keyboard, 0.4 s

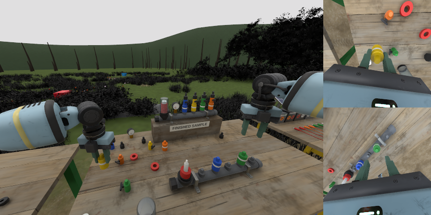R 382 271 385, 1 100 0, 95 -1 -32, 45. L -241 360 331, 1 100 0, 100 -1 -3, 32. Base. Camera 500, 0 37 93, 100 0 0

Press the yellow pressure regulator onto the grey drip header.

L> x32 B 4 -1 -0.5
